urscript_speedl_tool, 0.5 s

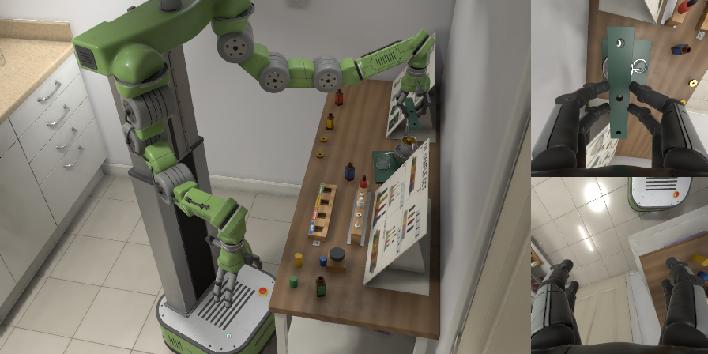R -142 1179 925, 0 100 0, 54 0 84, 126, tips 18 -74 147, 18 74 147, -18 74 147, -18 -74 147. L 442 1095 1568, 1 100 0, -100 1 7, 24, tips 18 20 147, 18 -21 146, -18 -20 146, -18 20 146. Base. Camera 1350, -4 66 75, 100 6 0

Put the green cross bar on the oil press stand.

speedl(in_tool([-0.001, 0.001, 0.000, 0.00, 0.00, 0.00]), a=5) # right
rq_move(0) # right
set_thumb([0.000, 0.000, 0.000]) # right
set_index([0.000, 0.000, 0.000]) # right
set_middle([0.000, 0.000, 0.000]) # right
set_ring([0.000, 0.000, 0.000]) # right
speedl(in_tool([-0.001, -0.002, 0.001, 0.00, 0.01, 0.00]), a=5) # left
rq_move(235) # left
set_thumb([0.000, 0.000, 0.000]) # left
set_index([0.000, 0.000, 0.000]) # left
set_middle([0.000, 0.000, 0.000]) # left
set_ring([0.000, 0.000, 0.000]) # left
set_base([0.000, 0.002, 0.001])
